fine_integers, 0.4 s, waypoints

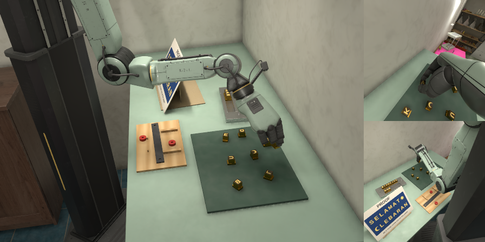R 626 109 91, 24 25 -94, 73 -69 0, 5, tips 19 38 148, 22 71 151, 8 54 76, -14 51 68. Base. Camera 847 -740 757, -45 70 -56, 87 49 -8
62601,10900,9053,-27223,-11757,-4808,532,1900,3800,14830,2174,7088,15061,805,5396,7582,-1360,5093,6805,0,0,0

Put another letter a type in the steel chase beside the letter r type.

54787,18610,8979,-24224,-16421,-4494,0,2031,4888,14553,2327,6005,14736,800,5348,7634,-1358,5147,6747,2,-4,-2
